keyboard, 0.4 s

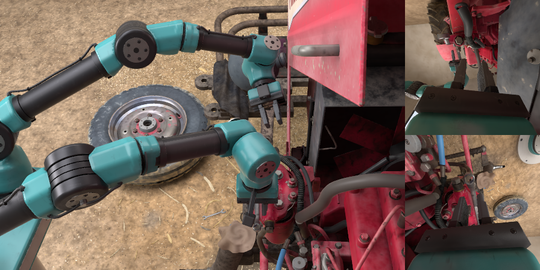R 48 1022 684, 1 100 0, -100 1 7, 21. L 112 1017 966, 14 34 -93, 96 -29 4, 25. Camera 1972, -6 74 67, 100 9 0

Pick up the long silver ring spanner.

R> a1 f27 x2
